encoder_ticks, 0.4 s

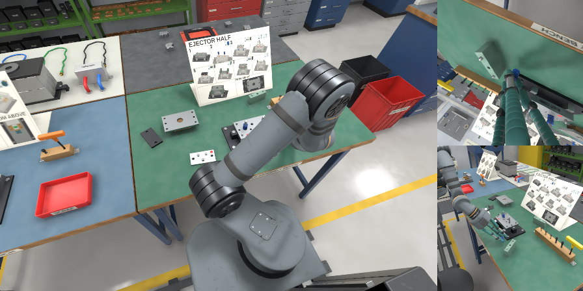R joints -35 113 41 121 100 34 -70, 414 -322 58, 54 -33 -78, -67 39 -63, 23. Torso joints 775. Base. Camera 8 145 748, 54 -18 -82, -31 -95 0
1648,3337,2512,3419,3189,2434,1246,23,775,0,0,2048

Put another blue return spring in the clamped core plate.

1662,3200,2339,3494,3129,2366,1448,14,775,0,0,2048
